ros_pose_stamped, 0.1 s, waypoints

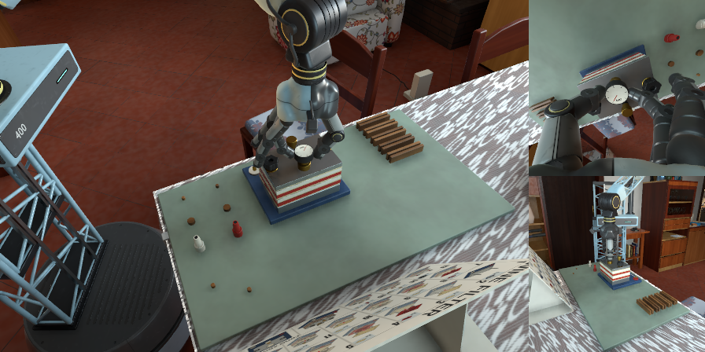R 738 -41 180, -6 0 -100, -100 2 6, 34, tips 0 -30 175, 30 94 177, 0 27 177, -30 102 174. Base. Camera 719 -607 709, -9 68 -73, 100 3 -9
pose: {position: {x: 0.7380, y: -0.0411, z: 0.1799}, orientation: {x: 0.700, y: -0.713, z: -0.020, w: 0.020}}
gripper: {position: 0.0341}
thumb: {thumb_x: 0.0000, thumb_y: -0.0301, thumb_z: 0.1748}
index: {index_x: 0.0303, index_y: 0.0945, index_z: 0.1766}
middle: {middle_x: 0.0000, middle_y: 0.0273, middle_z: 0.1774}
ring: {ring_x: -0.0303, ring_y: 0.1022, ring_z: 0.1739}
base: {forward: 0.0000, left: 0.0000, turn_left: 0.000}

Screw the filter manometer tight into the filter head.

pose: {position: {x: 0.7376, y: -0.0415, z: 0.1804}, orientation: {x: 0.510, y: -0.860, z: -0.023, w: 0.015}}
gripper: {position: 0.0198}
thumb: {thumb_x: 0.0000, thumb_y: -0.0016, thumb_z: 0.1634}
index: {index_x: 0.0303, index_y: 0.0944, index_z: 0.1766}
middle: {middle_x: 0.0000, middle_y: -0.0139, middle_z: 0.1574}
ring: {ring_x: -0.0303, ring_y: 0.1067, ring_z: 0.1701}
base: {forward: -0.0004, left: 0.0000, turn_left: 0.001}
